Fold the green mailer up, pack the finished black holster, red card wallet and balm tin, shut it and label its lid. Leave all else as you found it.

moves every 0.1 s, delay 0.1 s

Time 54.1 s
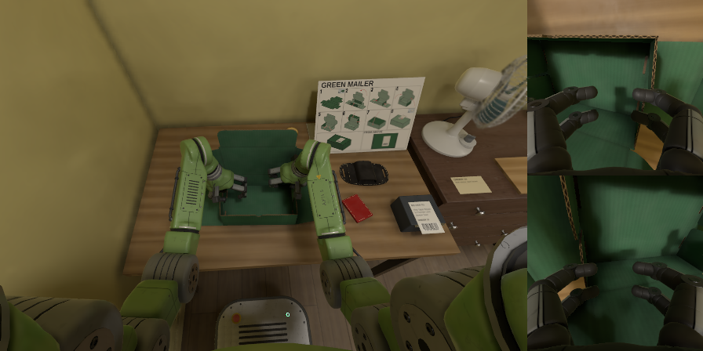C556 R518678363473593525404474489044t518471629i518530631m482530630r482469631e546636273 L474680351529596500404529497043t518529629i518470631m482469631r482531630e452631275

hold
R501510496 Lt501504504
R505496492496500502500
R512480487493501502500 Lt501505504r500500501
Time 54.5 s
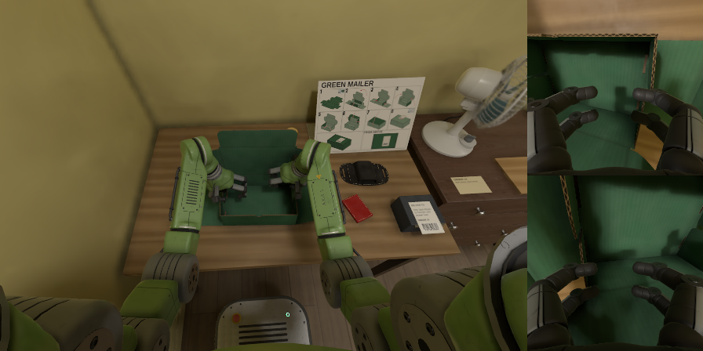C556 R518678363472593525404474489044t519471630i518530631m482530630r482469631e546636273 L474680351529596500404529498044t518529630i518470631m482469631r482530630e452631275

R523472482490502501500t500499500 L501508495
R534476477486502499500t499503498 Lt500505503
R542484481486501500500
R547488489489501502500t500502498 Lt500504502r500502501
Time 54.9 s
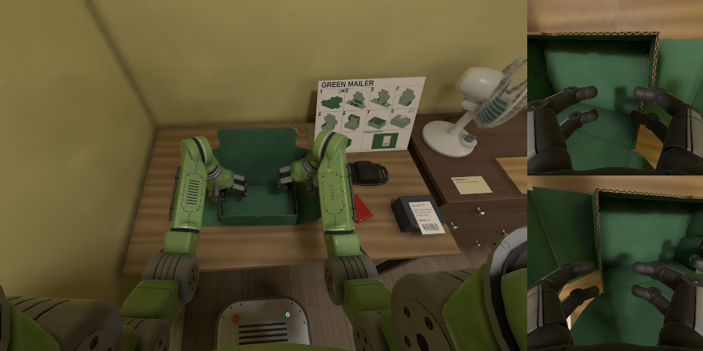C556 R527669354473596512404473495047t519467632i518530631m482530630r482469631e547633274 L474679351529596501404529498045t519530631i518470631m482469631r482529630e452631274

R552494495493500503500t500501499
R554499499495500503500 Lr500503502
R554506499497500503500
R554512498498500504500
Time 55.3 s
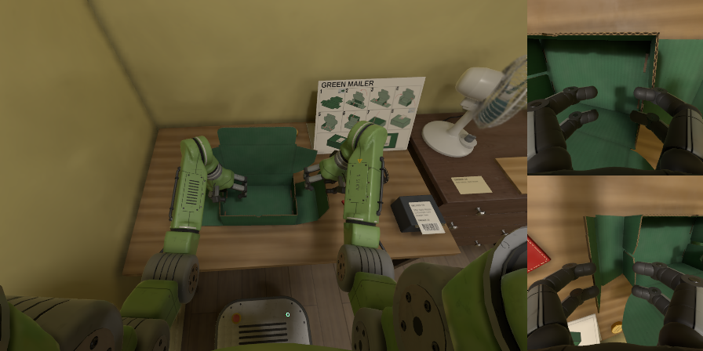C556 R549666351469595501405469499045t518469631i518530631m482530630r482469631e554628278 L474680351529596501404529498045t519531631i518470631m482469631r482529630e451631274

R554515498499500504500 Lr500504502
R549514498500500503500
R530509498 Lt500503501
R510503499
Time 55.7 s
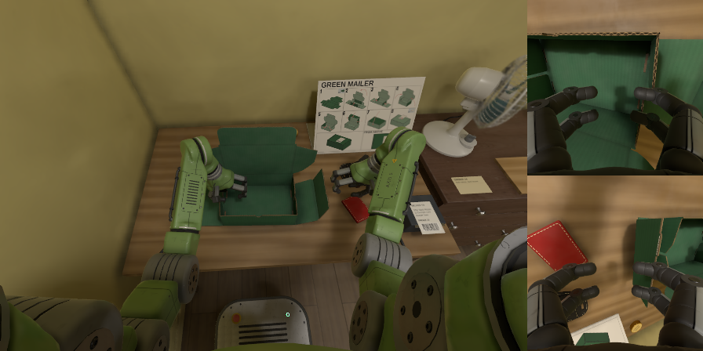C556 R571671350462593500407462499045t518469631i518530631m482530630r482469631e563626281 L473679351529596501404529498045t519531631i518470631m482469631r482530630e451631274

Lr500504502
hold
hold
Lt500502502r500504502
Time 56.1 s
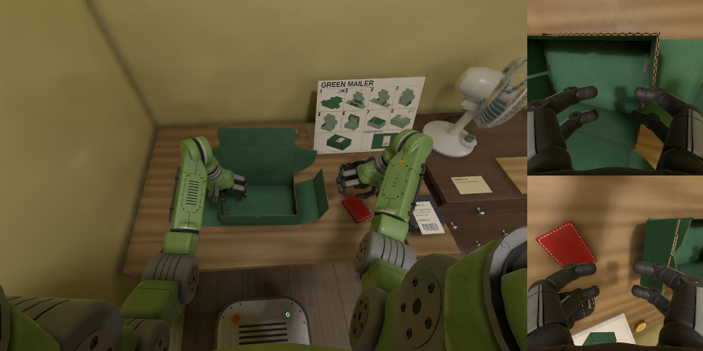C556 R574672350463593500407463499045t518469631i518530631m482530630r482469631e564626282 L474680351529596501404529498045t518531630i518470631m482469631r482530630e451631274

R499500500
R498500501 Lr500504502
hold
hold
Lr500504502
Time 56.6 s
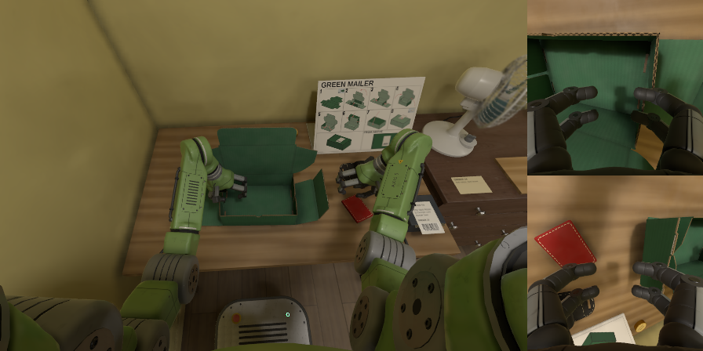C556 R573673351463593500407463499045t518469631i518530631m482530630r482469631e564626282 L473680351529596501404529498045t518531630i518470631m482469631r482530630e451631274

hold
R491504499499500501500
R478511498497500502500
R473521497496500503500
R477531498495500504500
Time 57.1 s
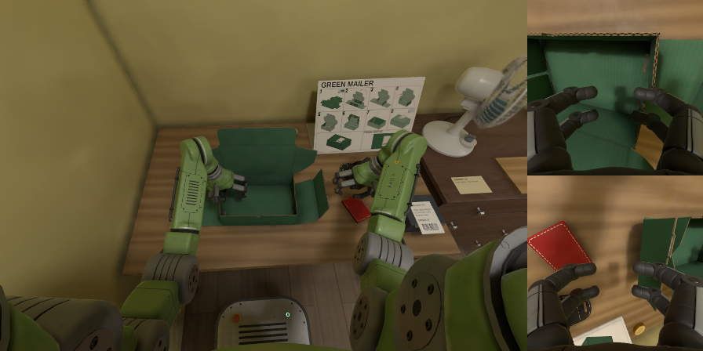C556 R569675350461592498408461500045t518469631i518530631m482530630r482469631e562627282 L473680351528596501404528498045t518531630i518470631m482469631r482531630e451631274

R479529498494500505500
R477516498493501507500
R475502498493501507500
R474492499494501506500 Lr500504503
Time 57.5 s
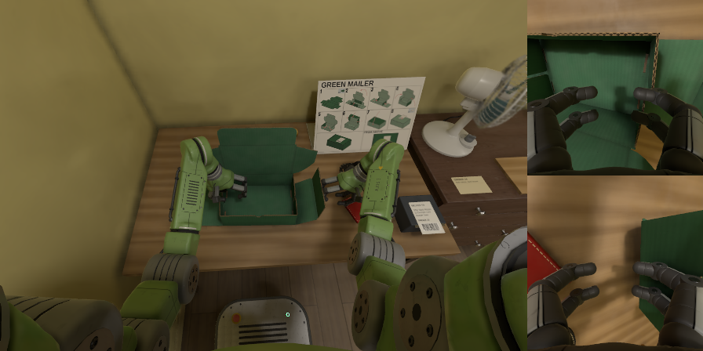C556 R559685349454588490411455504045t518469631i518530631m482530630r482469631e561630283 L473680351528596501404528498045t518531630i518470631m482469631r482531630e451631274

R473488498495501505500
R472488498495501505500 Lt501502502
R472490498495501505500 Lt501501502
R472492499495501505500 Lr500503502
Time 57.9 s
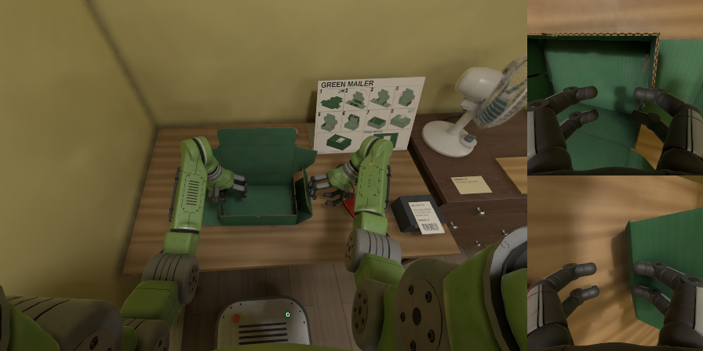C556 R548681349447583483415448510045t518469631i518530631m482530630r482469631e559629285 L473680351528596501404528498045t518531630i518470631m482469631r482531631e451631274

R472495499495501503500
R471497499496500502500 Lt500502502
R471499500497500501500m500501501
R471501503
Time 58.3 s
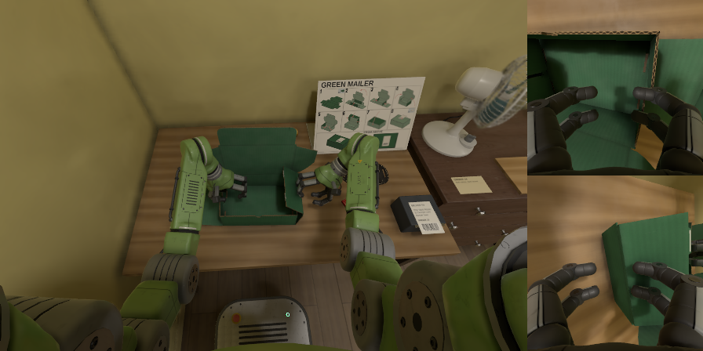C556 R536678348443579478418445514045t518469631i518530631m482530629r482469631e556629287 L473679351528596501404528498044t519530631i518470631m482469631r482531631e451631274

R473502504500500499500
R476504504501499497500m500505504 Lt500502502
R482506502504498494500
R490507500508498489500 Lt499503502
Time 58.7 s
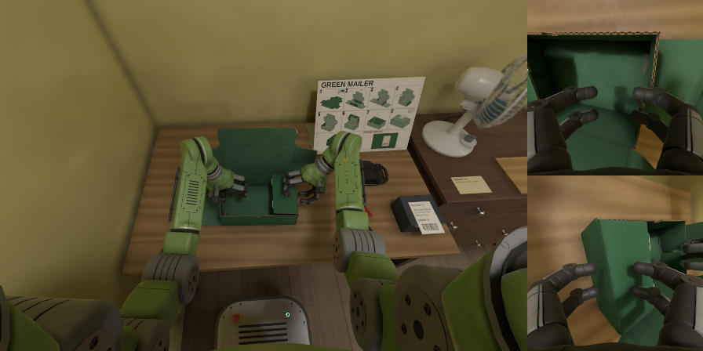C556 R525679350444580478417446514045t518469631i518530631m482530630r482469631e552630287 L473679351528596501404528498044t519529631i518470631m482469631r482531631e451631274

R495508497510498486500
R496509495511498485500i500497500m500498500r500503499
R497510495511498485500t500503500i500494498m500494498r500506498 Lr500503501
R497510496511498485500
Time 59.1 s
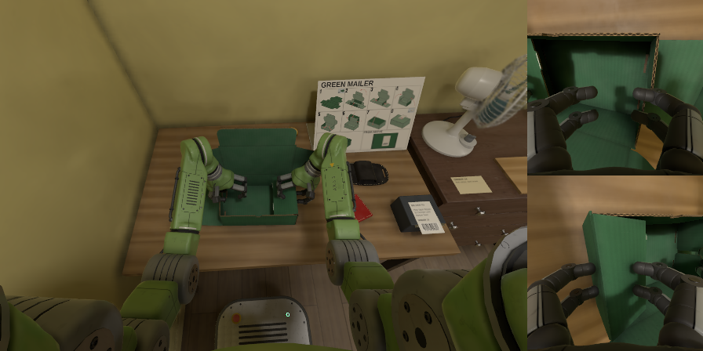C556 R523682350461591488408461505046t518468630i518530631m482532631r482469631e548633281 L473680351528596501404528498044t518530631i518470631m482469631r482531631e451631274

R497510496511499485500
R497510496511500485500 Lt500503502
R497511496511501485500i500501501m500500501r500503500 Lr500502501
R498512496512501486500t500501500i500502502m500502501r500502501 Lt501503502
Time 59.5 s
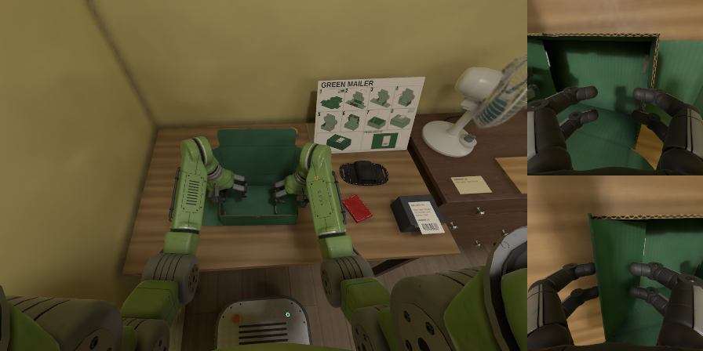C556 R523686349482598503402482499039t518470630i518525628m482527630r482471629e545636272 L473680351528596501404528498044t518530630i518470631m482469631r482531631e451631274

R498512495514501489500t500499500i500503502m500503501r500501501
R498510496517501492500r500501501
R499507496518501495500m500502500r500501500 Lr500502501
R500504496519501497500
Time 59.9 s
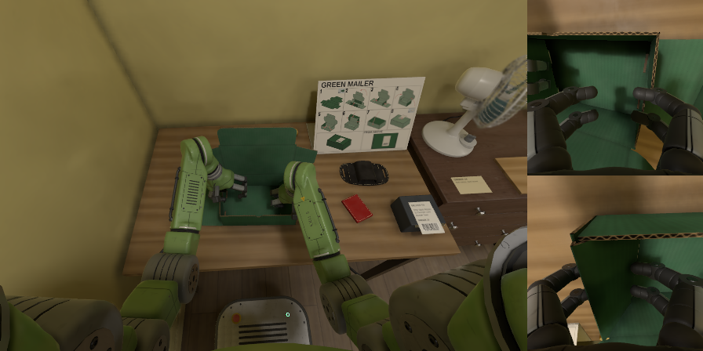C556 R524690349499597523400499499043t518469630i518528630m482529631r482469630e545639261 L474680351529596501404529498044t519530631i518470631m482469631r482531630e451631274

R500503496519501499500t500502500i500498500m500499500r500503500
R500503497520500499500i500497499r500504499
R500502497516500499500m500498499r500505499
Ri500499500m500499500r500504499 Lr500502502
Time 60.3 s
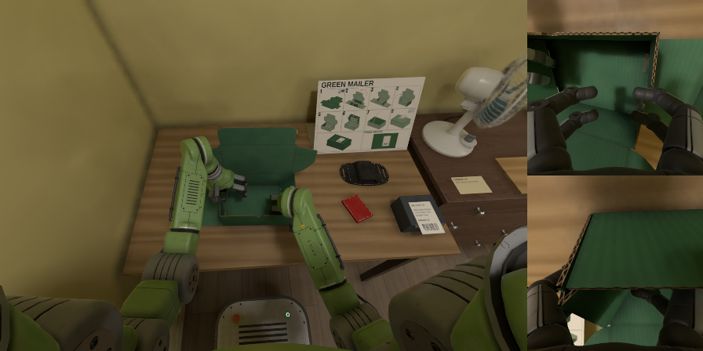C556 R524691348502588548400502501042t518469630i518528630m482529631r482469631e550641246 L474680351529596501404529498044t519530631i518470631m482469631r482530630e451631275

Rt500501500m500501500r500503499
R499500500i500501500r500501499
Rt500499500m500502500 Lr500503502
R500500500t500503499i500495499m500496499r500507498
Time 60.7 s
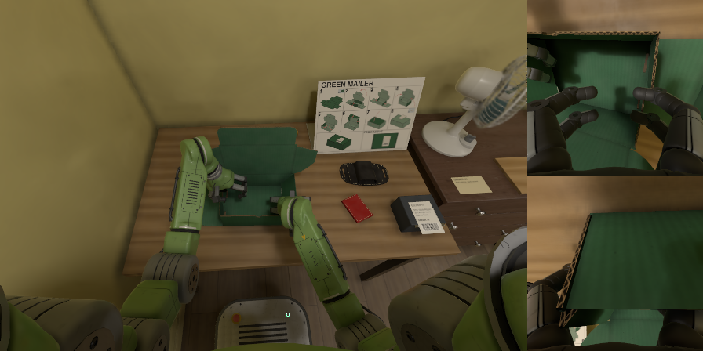C556 R524691348503584554400502501042t518469631i518527630m482529630r482469631e551641243 L474680351529596501404529498044t519530631i518470631m482469631r482530630e451631275

R501500500t500510497i500486495m500486495r500516494
R503500500t500512496i500483493m500483493r500520492 Lt500503502r500504503
Rt500514495i500483493m500484493r500521491
R501499499t500512496i500484494m500489496r500520492
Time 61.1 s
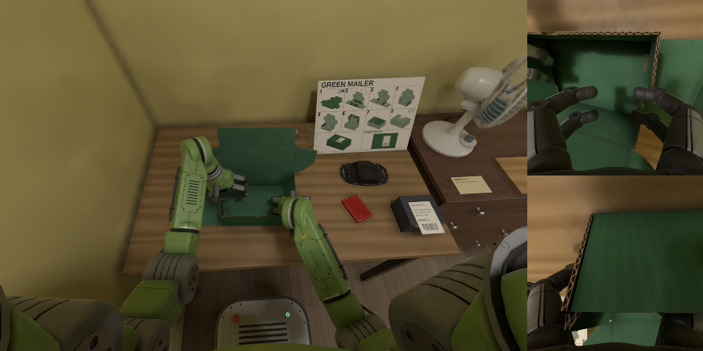C556 R525691348503584554400502501031t518474629i518521628m482519626r482475629e551641243 L473680351529596501404529498044t519530631i518470631m482469631r482530630e451631274

R501499499t500511497i500484494
R501500500501500499500i500485494m500495499r500515494
R501500500i500486493m500494498r500514494
R501500500i500486492m500493496r500514493 Lr500505502
